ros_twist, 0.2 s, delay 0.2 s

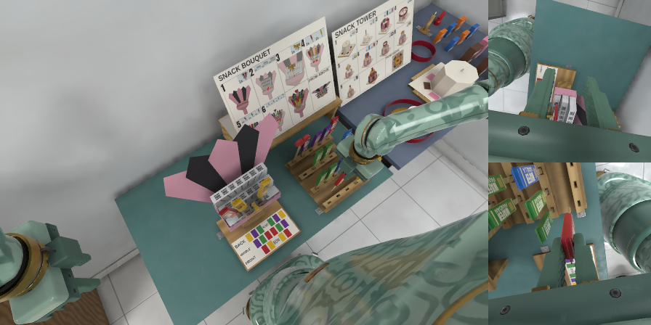R 281 -269 206, 1 4 -100, -100 1 -1, 12. L 365 320 473, 0 0 -100, 100 -1 0, 34. Base. Camera 190 105 905, 38 -21 -90, -58 -82 -5

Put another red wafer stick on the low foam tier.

right_twist: {linear: {x: 0.110, y: 0.145, z: 0.170}, angular: {x: 0.27, y: 0.02, z: 0.04}}
right_gripper: {position: 0.010}
left_twist: {linear: {x: 0.000, y: 0.000, z: 0.000}, angular: {x: 0.00, y: 0.00, z: 0.00}}
left_gripper: {position: 0.034}
cmd_vel: {linear: {x: 0.000, y: 0.000}, angular: {z: 0.00}}
